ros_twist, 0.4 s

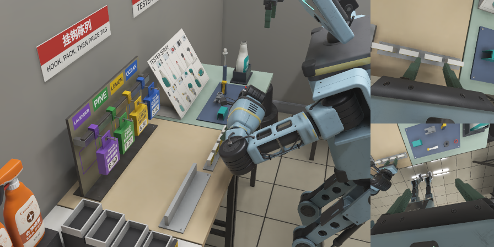R 357 -243 445, 0 0 -100, 0 -100 0, 110. L 446 47 70, 47 -1 -88, -1 -100 1, 56. Base. Camera 127 1355 997, 29 -78 -55, -94 -34 -2

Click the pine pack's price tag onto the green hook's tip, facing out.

right_twist: {linear: {x: 0.000, y: 0.000, z: 0.000}, angular: {x: 0.00, y: 0.00, z: 0.00}}
right_gripper: {position: 0.110}
left_twist: {linear: {x: 0.024, y: -0.006, z: -0.035}, angular: {x: 0.00, y: 0.00, z: 0.00}}
left_gripper: {position: 0.056}
cmd_vel: {linear: {x: 0.000, y: 0.000}, angular: {z: 0.000}}
